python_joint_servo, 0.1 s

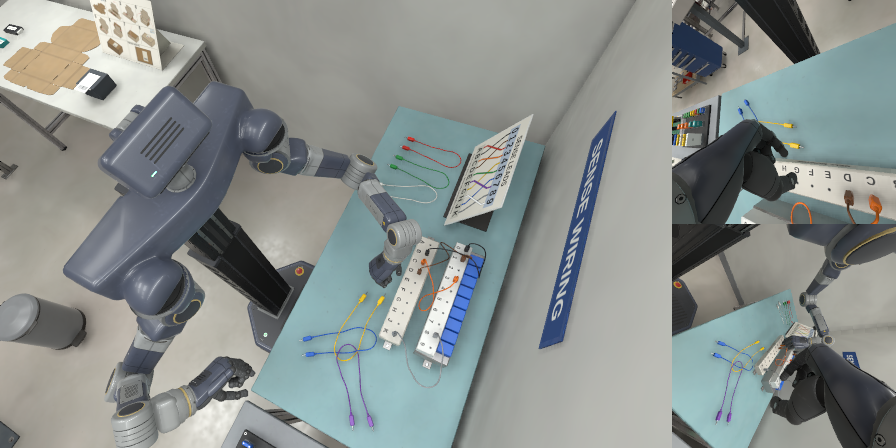R joints 107 56 -51 122 120 -107 -89, 281 -303 347, 56 10 -82, -18 98 0, 14, tips 15 26 124, 15 68 125, 6 43 74, -10 40 66, -22 39 59. L joints 34 50 -65 87 -115 103 73, 460 126 144, 39 6 -92, 76 55 36, 14, tips 15 -27 124, 16 -67 125, 6 -44 74, -10 -40 66, -21 -39 59. Torso joints 737. Base. Camera 574 -204 1222, -29 35 -89, 89 44 -12
right.servo_j([1.859, 0.985, -0.886, 2.133, 2.097, -1.859, -1.561])
right.gripper.move(0.014)
right.move_thumb(0.015, 0.026, 0.124)
right.move_index(0.015, 0.068, 0.125)
right.move_middle(0.006, 0.043, 0.074)
right.move_ring(-0.010, 0.040, 0.066)
right.move_little(-0.022, 0.039, 0.059)
left.servo_j([0.587, 0.871, -1.137, 1.527, -2.005, 1.790, 1.276])
left.gripper.move(0.014)
left.move_thumb(0.015, -0.027, 0.124)
left.move_index(0.016, -0.067, 0.125)
left.move_middle(0.006, -0.044, 0.074)
left.move_ring(-0.010, -0.040, 0.066)
left.move_little(-0.021, -0.039, 0.059)
torso.move(0.737)
base.move(0.000, 0.000, 0.000)

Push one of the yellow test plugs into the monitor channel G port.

right.servo_j([1.858, 0.987, -0.884, 2.132, 2.100, -1.859, -1.560])
right.move_little(-0.021, 0.039, 0.059)
left.servo_j([0.476, 0.942, -1.255, 1.463, -1.936, 1.780, 1.324])
left.move_index(0.015, -0.068, 0.125)
left.move_middle(0.006, -0.043, 0.074)
left.move_little(-0.021, -0.040, 0.059)
